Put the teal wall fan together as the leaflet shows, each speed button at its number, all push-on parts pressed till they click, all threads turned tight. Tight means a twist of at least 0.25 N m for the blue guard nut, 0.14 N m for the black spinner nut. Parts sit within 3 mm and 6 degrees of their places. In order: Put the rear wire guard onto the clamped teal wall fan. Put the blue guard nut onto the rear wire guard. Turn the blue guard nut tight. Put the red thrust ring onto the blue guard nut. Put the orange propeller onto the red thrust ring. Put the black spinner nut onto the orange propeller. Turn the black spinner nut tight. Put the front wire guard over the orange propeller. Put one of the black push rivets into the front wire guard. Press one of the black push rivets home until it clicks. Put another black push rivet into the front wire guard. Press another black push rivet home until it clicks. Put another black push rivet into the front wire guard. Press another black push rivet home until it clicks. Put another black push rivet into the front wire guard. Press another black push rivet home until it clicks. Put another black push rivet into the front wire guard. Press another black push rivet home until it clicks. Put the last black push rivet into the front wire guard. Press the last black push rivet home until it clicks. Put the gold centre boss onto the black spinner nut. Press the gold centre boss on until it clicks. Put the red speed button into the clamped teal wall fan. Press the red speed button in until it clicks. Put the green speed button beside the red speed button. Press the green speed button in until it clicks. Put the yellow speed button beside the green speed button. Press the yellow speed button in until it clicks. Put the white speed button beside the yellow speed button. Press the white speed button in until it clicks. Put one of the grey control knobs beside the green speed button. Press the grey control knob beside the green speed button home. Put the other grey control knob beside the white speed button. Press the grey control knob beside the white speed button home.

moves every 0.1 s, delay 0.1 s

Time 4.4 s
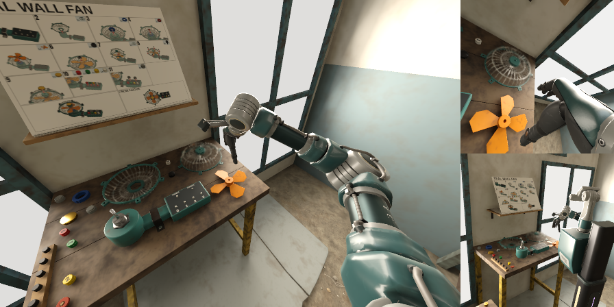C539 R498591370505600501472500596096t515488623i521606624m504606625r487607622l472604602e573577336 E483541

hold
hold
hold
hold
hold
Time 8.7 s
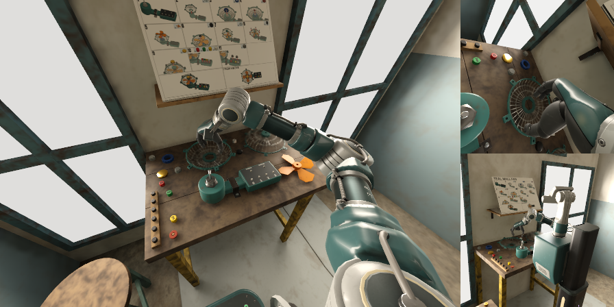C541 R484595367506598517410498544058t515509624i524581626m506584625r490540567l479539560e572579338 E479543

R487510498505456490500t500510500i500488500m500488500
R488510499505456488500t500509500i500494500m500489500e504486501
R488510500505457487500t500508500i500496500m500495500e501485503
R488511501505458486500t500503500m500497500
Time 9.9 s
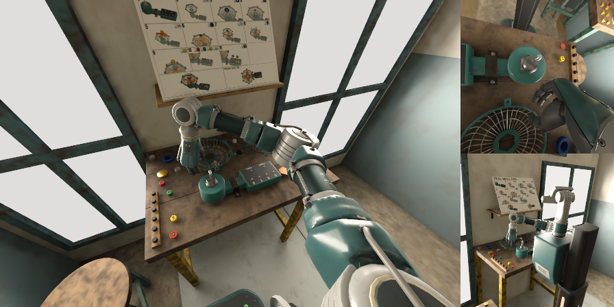C541 R473610359508587549481549415026t515527624i524568625m506567625r490540566l479539560e542576347 E479543

R499514516499500498500e517491500
hold
hold
hold
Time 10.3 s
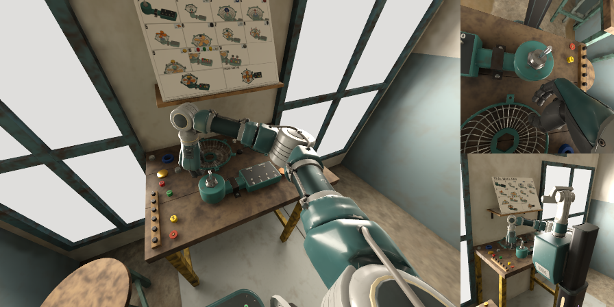C541 R473614361507586550487550414026t515527624i524568625m506567625r490540566l479539560e540576347 E479543

hold
hold
R498503512
R497503512
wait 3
R500505512
R501508513498504499500
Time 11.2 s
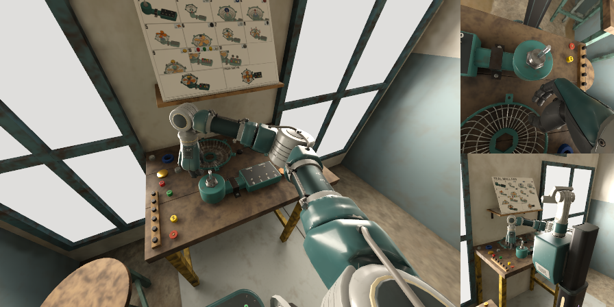C541 R472614361507586550487550414026t515527624i524568625m506567625r490540566l479539560e540576347 E479543

R502511514
R501513516498504500500
R501514518
R501513518t500503500i500497500m500497500
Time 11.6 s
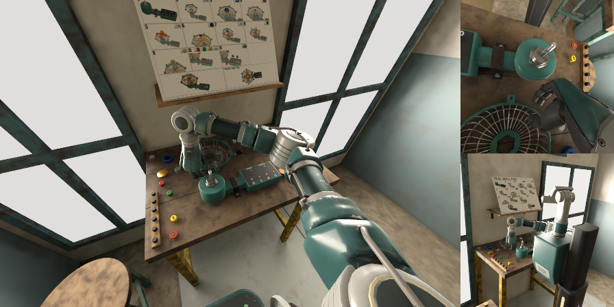C541 R473617361507587549488550414026t515527624i524568625m506567625r490540566l479539560e540578347 E479543

R501511517t500505500i500495500m500495500
R501508516t500505500i500495500m500495500
R501506515t500505500i500495500m500495500
Rt500504500i500495500m500495500
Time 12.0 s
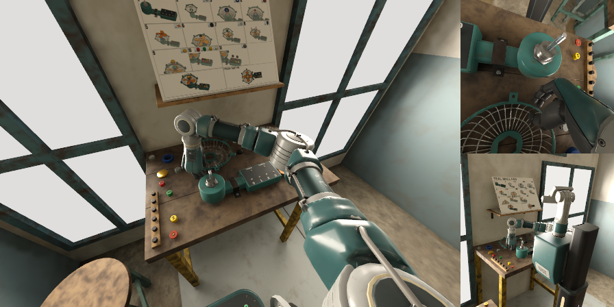C541 R473621363507587549488549414017t515531624i524563626m506563625r490540566l479539560e541579346 E479543

R500504514t500504500i500494500m500495500
Rt500505500i500494500m500495500
Rt500505500i500494500m500495500
Rt500505500i500494500m500494500
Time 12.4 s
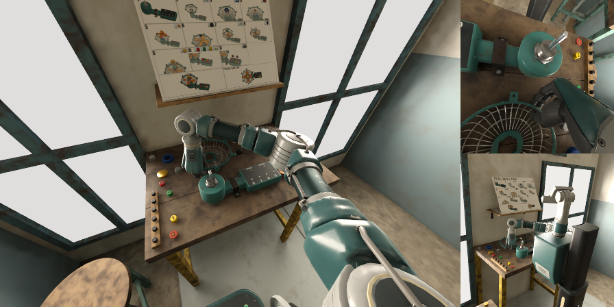C541 R473621363507587549487549414006t515536625i524557626m506557626r490540566l479539560e540579346 E479543

Rt501510496i499495497m500495497l500500499
Rt503530485i496486492m499487491r500501498l500500498
Rt507545470i494478487m498479485r500500497l500500497
Rt508547468i494476487m498477485r500500497
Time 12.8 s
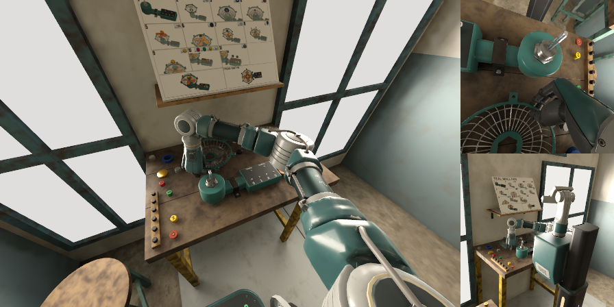C541 R473621363507587549488549414000t515539624i523554625m506554625r490541565l479539558e540579346 E479543

R501502513i494475487r500500497l501500497
R500496513t508545469i494475486r500500497
R500488513m498476485r500500497l501501498
R500481511r500500497l500500498
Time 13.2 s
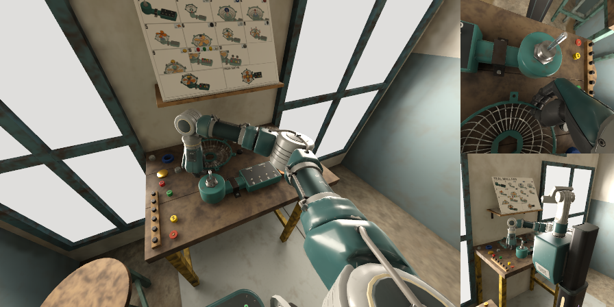C541 R473620363507587549488549414000t515540624i524554625m506554625r490540561l479539555e540579346 E479543

R500477506500504500500
R501470495502503500500t508546468m498478485r500501498l500500498e527466502
R501464482504502501500e530462501
R502460470504501501500e530456500
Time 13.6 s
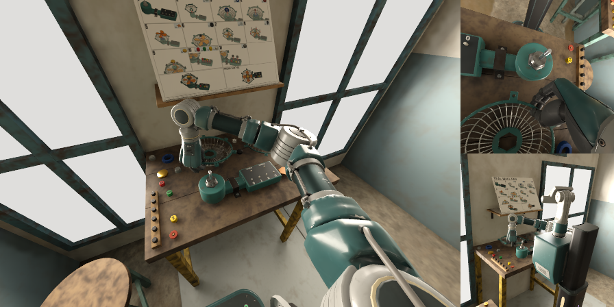C541 R474609360507586550487551415000t515539624i524554625m506553625r490540558l479540553e542573347 E479543

R502459464504500500500m498478486r499501499l500501499e525455498
R505459461503499498500e521448496
R504459461502498497500e516448495
R504464457r500501499l500501499e513446492
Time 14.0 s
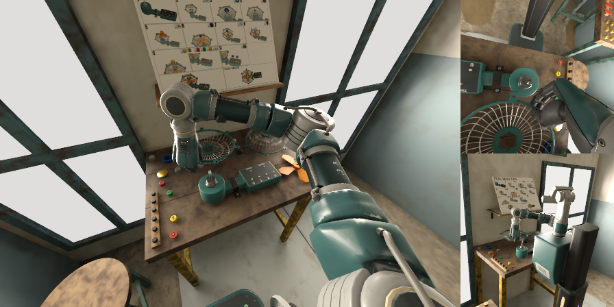C541 R476593346506583556488556418000t515539624i524554625m506553624r490542557l478541552e546560348 E479543

R504470453499499499500e511447490
R505479449498500499500e508454490
R504485449
R502495455
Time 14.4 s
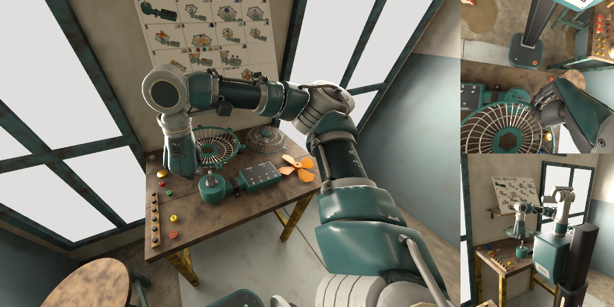C541 R481580325507582556490557418000t515539624i524554625m506553624r490542556l478542551e548545346 E479543

R500503465498500500500
R498512480
R496515491
R495510497
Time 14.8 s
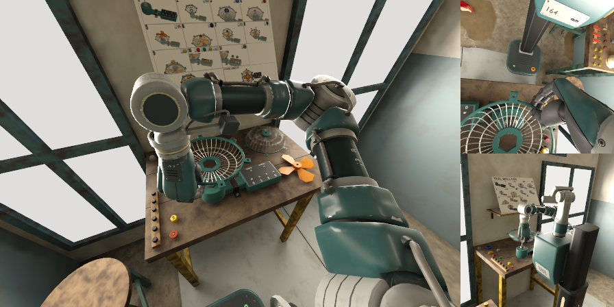C541 R483583312508583555490556417000t515539624i524554625m506553624r490542556l478542551e547546346 E479543

hold
hold
R493497500500500501500
R493498501
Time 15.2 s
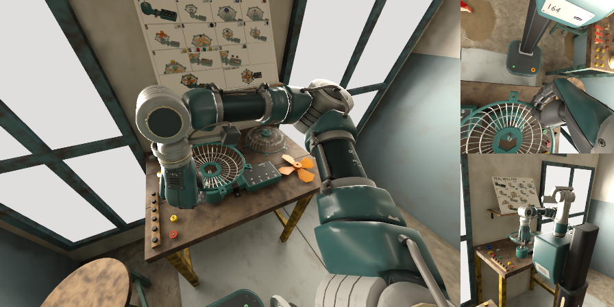C541 R483585311508583555490555417000t515539624i524554625m506553624r490542556l478542551e547546346 E479543

R493502502499499500500
R493507503498499500500
R493515504497499500500
R493521504497499500500
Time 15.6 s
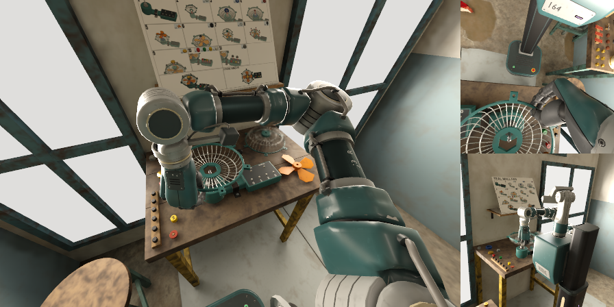C541 R482587312508584554491554416000t515539624i524554625m506553624r490542556l478542551e547549347 E479543

R494520503497499500500e499490498
R494513502
R494506501
R494501500
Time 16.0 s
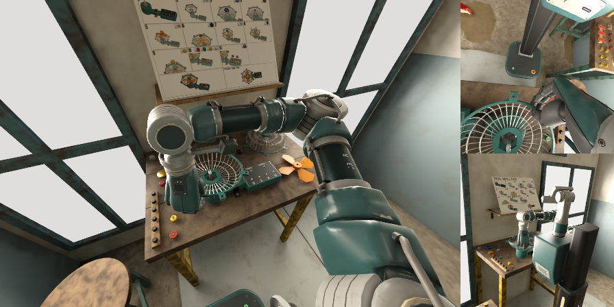C541 R482595313508586551492552415000t515539624i524554625m506553624r490542556l478542551e548552347 E479543

hold
hold
hold
hold
